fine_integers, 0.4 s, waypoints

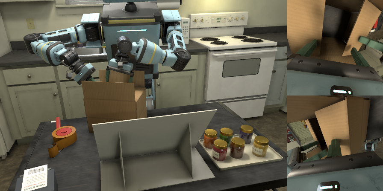R 407 -195 962, 21 64 -74, -22 -71 -67, 0. L 405 -90 977, -7 -22 -97, -30 -93 23, 110. Base. Camera 1488 -24 1362, -92 5 -39, 7 100 -3
40680,-19529,96228,-23834,3728,-1549,0,40496,-8984,97724,28754,-4515,-552,10998,0,0,0

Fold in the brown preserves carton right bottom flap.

40797,-19977,95839,-23918,3665,-1707,0,40305,-9734,93750,30945,-4867,-13,11000,-18,-38,0
